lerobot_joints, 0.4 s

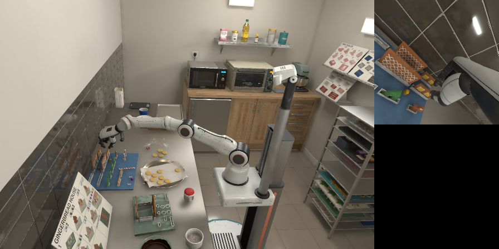R joints 22 67 34 -8 36 -35, 920 -349 100, 12 -30 -95, 99 -4 14, 5, tips 21 47 176, 22 86 178, 9 62 105, -14 57 94, -30 56 85. Torso joints 581. Base. Camera 566 1207 1100, -12 -88 -46, -99 10 6
{"j1.pos": 22.4, "j2.pos": 66.5, "j3.pos": 34.3, "j4.pos": -7.6, "j5.pos": 36.4, "j6.pos": -35.2, "grip.pos": 4, "thumb_x.pos": 21.5, "thumb_y.pos": 47.3, "thumb_z.pos": 176.2, "index_x.pos": 22.0, "index_y.pos": 85.5, "index_z.pos": 178.3, "middle_x.pos": 9.2, "middle_y.pos": 62.0, "middle_z.pos": 105.2, "ring_x.pos": -14.2, "ring_y.pos": 56.8, "ring_z.pos": 93.9, "little_x.pos": -30.3, "little_y.pos": 55.7, "little_z.pos": 84.7, "t1.pos": 580.6, "forward.pos": 0.0, "left.pos": 0.0, "turn_left.pos": 0.0}

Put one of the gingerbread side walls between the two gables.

{"j1.pos": 22.3, "j2.pos": 67.0, "j3.pos": 36.7, "j4.pos": -7.1, "j5.pos": 32.8, "j6.pos": -34.1, "grip.pos": 4, "thumb_x.pos": 21.6, "thumb_y.pos": 47.0, "thumb_z.pos": 176.3, "index_x.pos": 22.5, "index_y.pos": 86.1, "index_z.pos": 177.7, "middle_x.pos": 8.4, "middle_y.pos": 62.1, "middle_z.pos": 105.9, "ring_x.pos": -14.3, "ring_y.pos": 56.9, "ring_z.pos": 94.6, "little_x.pos": -29.4, "little_y.pos": 55.9, "little_z.pos": 84.4, "t1.pos": 580.6, "forward.pos": 0.0, "left.pos": 0.0, "turn_left.pos": 0.0}
